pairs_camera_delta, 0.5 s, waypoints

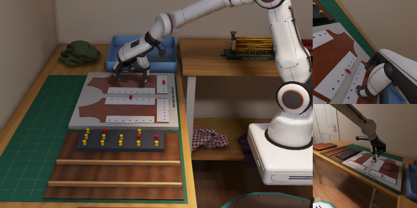R -103 -102 1734, -4 74 67, -100 -4 -2, 46, tips 21 17 177, 22 106 169, 9 62 106, -14 57 94, -30 55 85. Base. Camera 785, 1 -89 -46

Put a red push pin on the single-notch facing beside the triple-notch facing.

position x=+1 y=+5 z=-10 rotation rx=-3.4 ry=+1.0 rz=+0.1 grip=-23 thumb thumb_x=+2 thumb_y=+17 thumb_z=-22 index index_x=+3 index_y=-15 index_z=-12 middle middle_x=+0 middle_y=+0 middle_z=+0 ring ring_x=+0 ring_y=+0 ring_z=+0 little little_x=+0 little_y=+0 little_z=+0 | base forward=+0 left=+0 turn_left=+0.0
